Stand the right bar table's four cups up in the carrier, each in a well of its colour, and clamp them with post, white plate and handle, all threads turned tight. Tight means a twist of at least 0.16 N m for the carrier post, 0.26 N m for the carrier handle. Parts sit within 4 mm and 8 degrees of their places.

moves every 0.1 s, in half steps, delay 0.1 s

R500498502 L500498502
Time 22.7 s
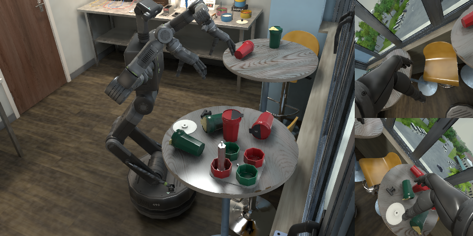C536 R501678575500600500599500487096t515488623i521606624m504606625r487607622l472604602e423679553 L546691653500600500401500513096t515512623i521394624m504394625r487393622l472396602e521656735

R500492502 L500492502e508510494
R500478504e492476502 L500478502e520518489
R500460504e486454506 L500462502e524516483
R500448504e486442508 L500450504e523510479
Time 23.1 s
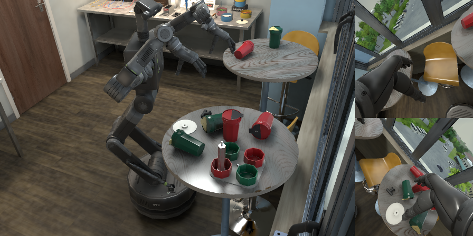C536 R501675575500600500599500487096t515488623i521606624m504606625r487607622l472604602e422677553 L546687653500600500401500513096t515512623i521394624m504394625r487393622l472396602e523657734

R502446502e488442506 L500450504e519508476
R502450502e492446504 L500452502e517506474
R502462502e496462498 L502464502e515506476
R500478502e498480496 L502480502e513520476
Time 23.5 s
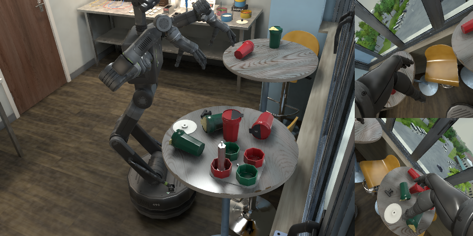C536 R501664575500600500599500487096t515488623i521606624m504606625r487607622l472604602e420664555 L546677653500600500401500513096t515512623i521394624m504394625r487393622l472396602e527659730

Le509524480
hold
hold
hold
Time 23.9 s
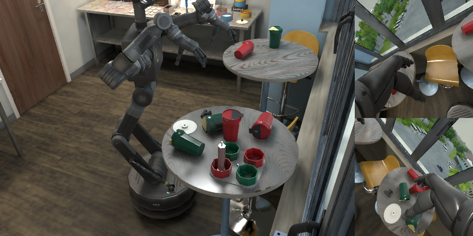C536 R502663575500600500599500487096t515488623i521606624m504606625r487607622l472604602e419661555 L546676653500600500401500513096t515512623i521394624m504394625r487393622l472396602e530663727

R500496504
hold
B500497500
B500492499
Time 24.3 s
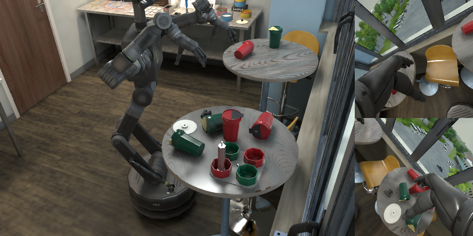C536 R501663575500600500599500487096t515488623i521606624m504606625r487607622l472604602e419661555 L546676653500600500401500513096t515512623i521394624m504394625r487393622l472396602e529662727

B499486498
B499481498
B499476498
B499471497
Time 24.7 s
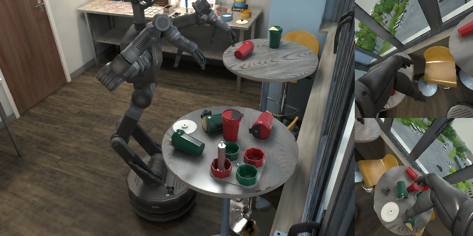C536 R500663569500600500599500487096t515488623i521606624m504606625r487607622l472604602e418661549 L545676646500600500401500513096t515512623i521394624m504394625r487393622l472396602e529662721

B498466496
B498462496
B498458496
B498455496
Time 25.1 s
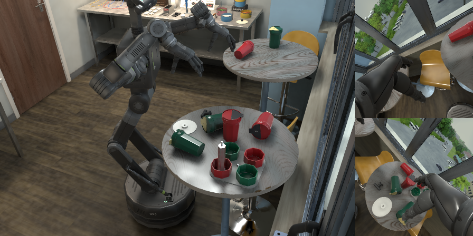C536 R496663552500600500599500486096t515488623i521606624m504606625r487607622l472604602e414661535 L542676630500600500401500514096t515512623i521394624m504394625r487393622l472396602e526662706

B497452495
B497449495
B497446495
B498445494
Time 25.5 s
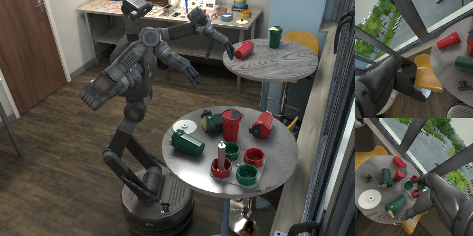C536 R490663530500600500599500484096t515488623i521606624m504606625r487607622l472604602e408661515 L537676607500600500401500516096t515512623i521394624m504394625r487393622l472396602e523662684

B497444494
B497442494
B497442494
B497442494
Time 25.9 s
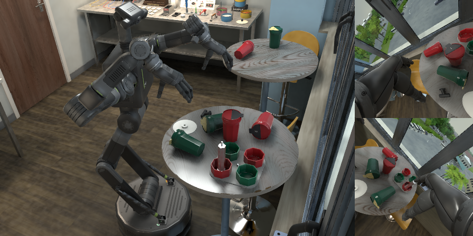C536 R482663504500600500598500482096t515488623i521606624m504606625r487607622l472604602e400661491 L531676580500600500402500518096t515512623i521394624m504394625r487393622l472396602e518662658

B497443494
B497443494
B497445494
B498447495
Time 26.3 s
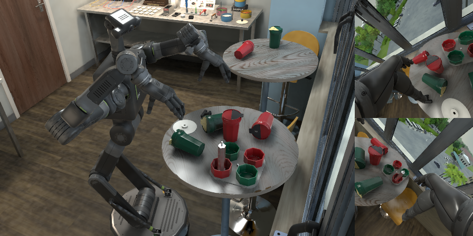C536 R474663479500600500598500481096t515488623i521606624m504606625r487607622l472604602e392661467 L524676554500600500402500519096t515512623i521394624m504394625r487393622l472396602e513662632

B498450495
B497452495
B497456495
B498460496
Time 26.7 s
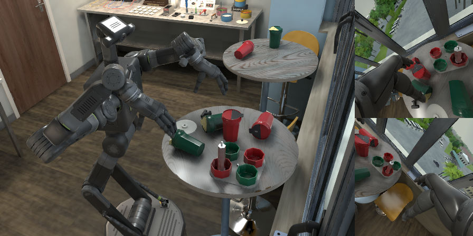C536 R467663457500600500598500479096t515488623i521606624m504606625r487607622l472604602e384660446 L518676531500600500402500521096t515512623i521394624m504394625r487393622l472396602e508662609

B499463496
B499468497
B499474498
B499478498
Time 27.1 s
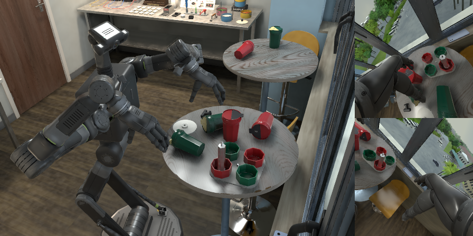C536 R462663441500600500598500478096t515488623i521606624m504606625r487607622l472604602e379660431 L514676515500600500402500522096t515512623i521394624m504394625r487393622l472396602e505662592

B499483498
B499488499
B499493499
hold
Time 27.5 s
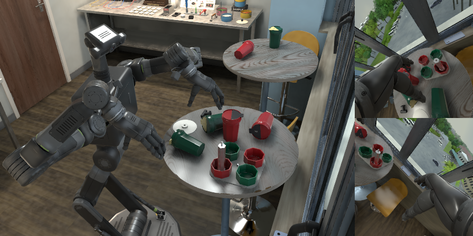C536 R460663435500600500597500478096t515488623i521606624m504606625r487607622l472604602e376660423 L512676508500600500403500522096t515512623i521394624m504394625r487393622l472396602e503663585

hold
hold
hold
hold
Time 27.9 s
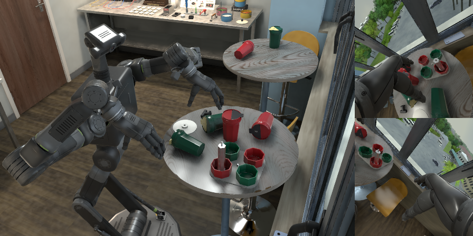C536 R459663435500600500597500477096t515488623i521606624m504606625r487607622l472604602e375660423 L512676509500600500403500522096t515512623i521394624m504394625r487393622l472396602e502662584

hold
hold
hold
hold
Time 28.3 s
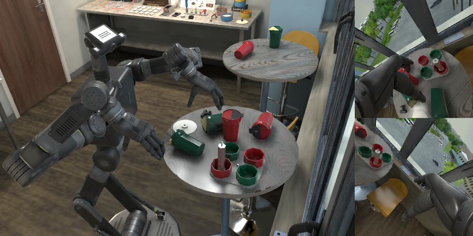C536 R459663435500600500597500477096t515488623i521606624m504606625r487607622l472604602e376661423 L511676508500600500403500523096t515512623i521394624m504394625r487393622l472396602e502662583

hold
R502498504
R504500508504500498500
R508504516510498496500e500512496
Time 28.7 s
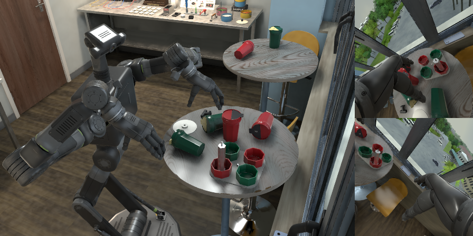C536 R460663435500600500597500477096t515488623i521606624m504606625r487607622l472604602e376661423 L512676508500600500403500523096t515512623i521394624m504394625r487393622l472396602e502662583

R513506526516498494500e498508498
R517508534522498493500e498510498
R521506545528498491500e500514496
R525508553536498491500e502518494
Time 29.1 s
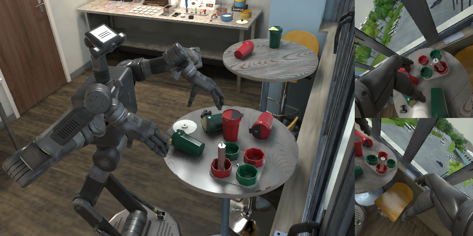C536 R463665441504599514598499479096t515488623i521606624m504606625r487607622l472604602e375662422 L512676508500600500403500523096t515512623i521394624m504394625r487393622l472396602e502662583

R526506561544498491500e500520494
R526502567550498491500e500520494
R526496573558500492500e502526492
R526488579566502494500e502526492
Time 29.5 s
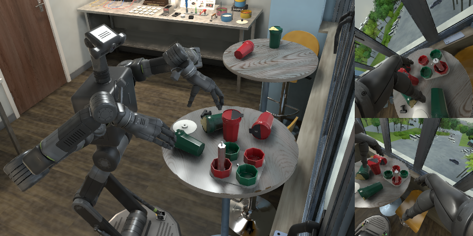C536 R468666455510589545598499480096t515488623i521606624m504606625r487607622l472604602e375665422 L512676508500600500403500523096t515512623i521394624m504394625r487393622l472396602e502662583

R526478581574504496500e504528492
R524468577580506500500e502530492
R524458571588506506500e508526492
R526450559596508513500
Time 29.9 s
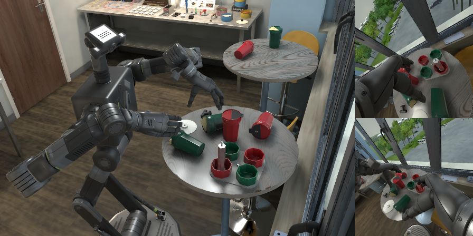C536 R474660472513552585597510479096t515488623i521606624m504606625r487607622l472604602e376670420 L512676508500600500403500523096t515512623i521394624m504394625r487393622l472396602e502662583

R529446545602510519500
R533444527607512525500
R540448507611514533500e510524494
R548462489615516541500e514528492
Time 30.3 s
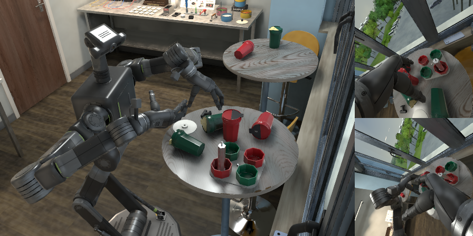C536 R480646480518483597592537490096t515488623i521606624m504606625r487607622l472604602e378675419 L512676508500600500403500523096t515512623i521394624m504394625r487393622l472396602e502662583

R557482471617516549500e516526492
R565508458617516555500e516522492
R569540450614518563500e520518495
R569576450614522571500e522518493
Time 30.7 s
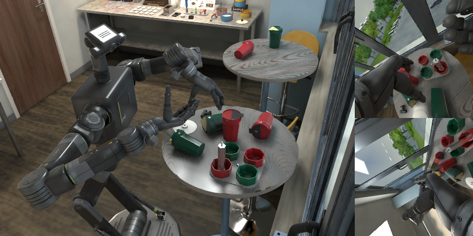C536 R493643471545428552573563525096t515488623i521606624m504606625r487607622l472604602e381680417 L512676508500600500403500523096t515512623i521394624m504394625r487393622l472396602e502662583

R563610456612524577500e522516495
R551620455606528575500
R546580435596536563500
R540514409585546542500e544506493 Le498500498
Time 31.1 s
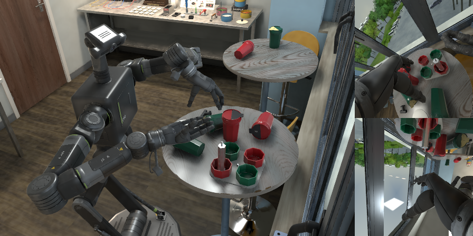C536 R508665458584448485548559565096t515488623i521606624m504606625r487607622l472604602e387684416 L512676508500600500403500523096t515512623i521394624m504394625r487393622l472396602e502662583

R531460399577548528500
R519438400581550524500
R504444426579540526500
R489452456575530526500
